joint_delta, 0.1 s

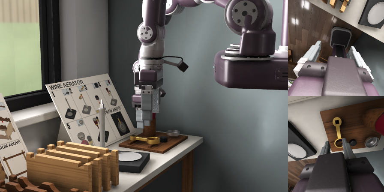R joints 15 54 38 70 1 19 -2, 446 -293 96, -2 1 -100, -23 -97 0, 42. L joints -11 19 34 121 0 6 11, 320 139 240, 0 0 -100, 0 -100 0, 94. Torso joints 868. Base. Camera 70 1258 481, 23 -96 -17, -97 -24 0

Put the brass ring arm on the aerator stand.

R516560472441495521499500 L500500500500499501501500 B500500500
